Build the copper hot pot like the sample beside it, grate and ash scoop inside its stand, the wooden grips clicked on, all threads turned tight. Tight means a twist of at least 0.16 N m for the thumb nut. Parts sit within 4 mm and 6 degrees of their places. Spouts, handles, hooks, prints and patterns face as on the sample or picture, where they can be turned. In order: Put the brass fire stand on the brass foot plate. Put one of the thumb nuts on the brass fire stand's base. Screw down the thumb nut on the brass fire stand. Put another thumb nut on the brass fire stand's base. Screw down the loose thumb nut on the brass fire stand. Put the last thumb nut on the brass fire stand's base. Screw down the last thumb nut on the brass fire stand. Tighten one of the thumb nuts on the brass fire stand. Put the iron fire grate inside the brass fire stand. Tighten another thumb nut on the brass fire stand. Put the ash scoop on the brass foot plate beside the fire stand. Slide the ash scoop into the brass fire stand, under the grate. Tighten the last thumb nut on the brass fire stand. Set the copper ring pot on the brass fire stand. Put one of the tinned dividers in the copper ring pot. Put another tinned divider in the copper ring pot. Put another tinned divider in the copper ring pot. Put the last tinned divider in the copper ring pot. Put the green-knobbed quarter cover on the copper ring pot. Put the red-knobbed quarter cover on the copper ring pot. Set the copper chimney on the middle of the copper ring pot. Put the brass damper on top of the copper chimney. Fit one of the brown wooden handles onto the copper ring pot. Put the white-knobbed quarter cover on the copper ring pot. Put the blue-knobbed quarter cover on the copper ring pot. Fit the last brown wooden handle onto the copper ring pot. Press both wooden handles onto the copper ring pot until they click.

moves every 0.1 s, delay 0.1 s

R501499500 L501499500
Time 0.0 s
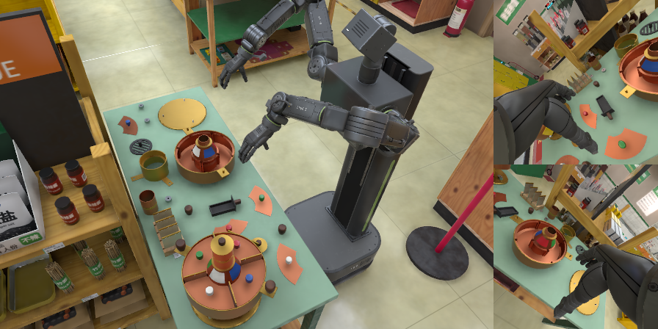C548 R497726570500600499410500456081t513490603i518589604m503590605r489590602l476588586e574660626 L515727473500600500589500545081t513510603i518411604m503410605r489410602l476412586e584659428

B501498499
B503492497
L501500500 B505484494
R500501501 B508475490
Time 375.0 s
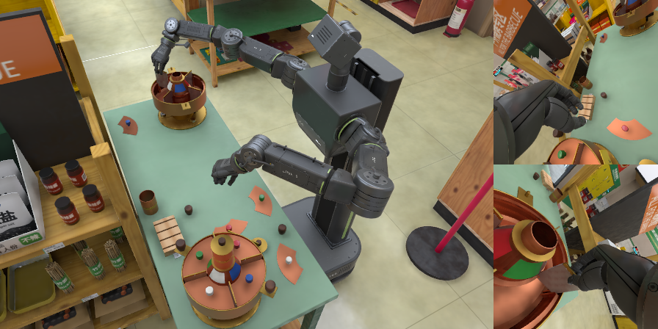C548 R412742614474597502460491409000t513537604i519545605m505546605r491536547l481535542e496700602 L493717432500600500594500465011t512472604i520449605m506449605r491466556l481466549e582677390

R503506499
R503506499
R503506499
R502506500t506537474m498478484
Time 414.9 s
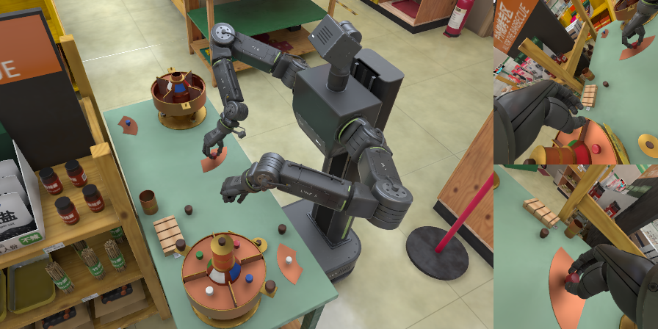C548 R477759504501600500408500461014t513526604i520551605m505553605r491536547l482535543e488682581 L500717415500600500594500465011t512472604i520449605m506449605r491466556l481466549e593682386

R485477568501486501500e561551590
R485476568501486501500 L501500500
R484477568501485500500
R484476568501485500500
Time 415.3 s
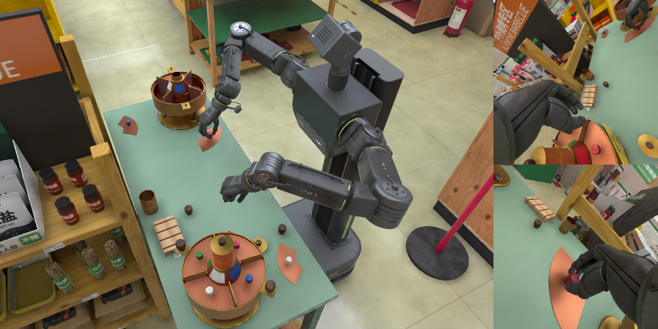C548 R473752525500600499415500447014t513526604i520551605m505553605r491536547l482535543e506698612 L500717415500600500594500465011t512472604i520449605m506449605r491466556l481466549e593682386

R484476568500485500500
R484476568500485500500t499509497m500493497
R484476568500485500500e538526514
R484476567501485500500e528520509
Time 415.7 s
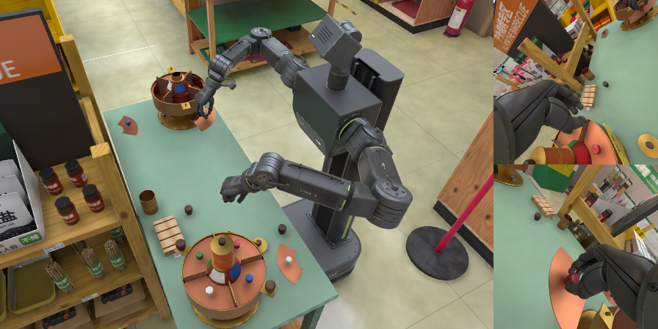C548 R467743550500600499426499432014t512525604i520551605m505553605r491536547l482535543e530712626 L500717415500600500594500465011t512472604i520449605m506449605r491466556l481466549e593682386

R484477567501485500500e519514505
R485478567501485500500e513501504
R485480568500485500500e509491504
R485482567501485499500e502482503
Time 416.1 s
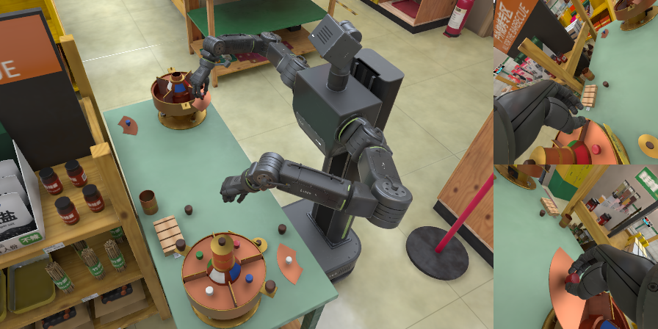C548 R462736572500600499438499421014t512525604i520551605m505553605r491536547l482535543e536714628 L500717415500600500594500465011t512472604i520449605m506449605r491466556l481466549e593682386

R485485563501485500500e498479502
R485488558501486500500e492477500
R486493554501487500500e492471499 Le499500500
R487499551501488499500e491466498 Le499500500
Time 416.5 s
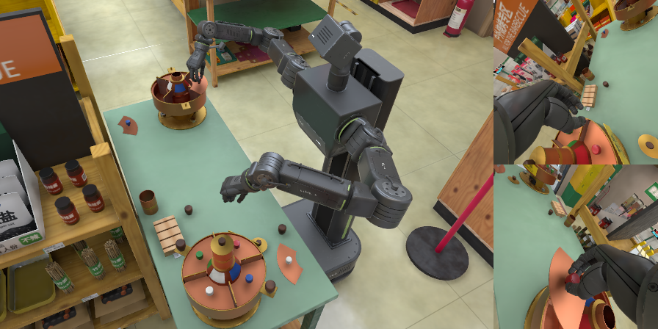C548 R458732590500600499450499413014t512525604i520551605m505553605r491536547l482535543e536710628 L500717416500600500594500465011t512472604i520449605m506449605r491466556l481466549e593683386

R488505548501489499500e488463496 Le500500500
R490514541500491500500e487474495
R492521531500492500500e487484494
R495523520e490495496
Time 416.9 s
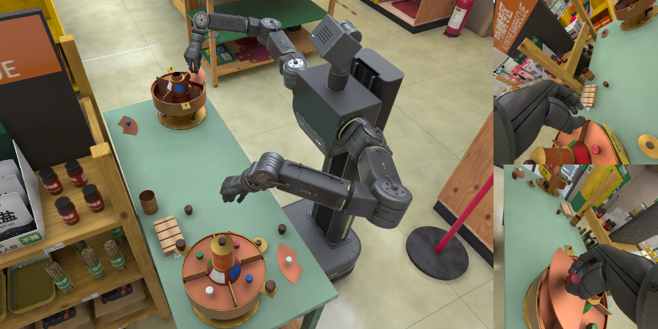C548 R454733607501600499461500408014t512525604i520551605m505553605r491536547l482535543e533699627 L500717416500600500594500465011t512472604i520449605m506449605r491466556l481466549e593683386

R498521511
R500513504
hold
hold
